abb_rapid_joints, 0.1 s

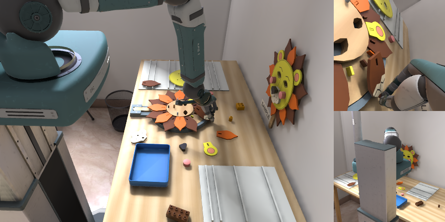R joints -41 84 87 -32 -32, 486 368 29, 32 -14 -94, 41 91 0, 0, tips 15 39 124, 17 51 125, 6 44 68. Torso joints 850. Base. Camera 318 -428 695, -3 78 -62, 100 4 0
MoveAbsJ [-41.3,83.7,87.1,-32.4,-31.6], vmax, fine, tool0;
g_MoveTo 0.0;
Set_thumb [14.8,39.4,124.2];
Set_index [16.8,50.9,125.5];
Set_middle [6.5,43.7,68.3];
Set_torso [849.8];
Set_base [0.0,0.0,0.0];

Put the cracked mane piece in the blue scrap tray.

MoveAbsJ [-41.3,83.3,87.6,-32.5,-31.6], vmax, fine, tool0;
g_MoveTo 0.5;
Set_thumb [15.3,43.0,122.7];
Set_index [17.1,47.9,124.5];
Set_middle [6.5,43.7,68.2];
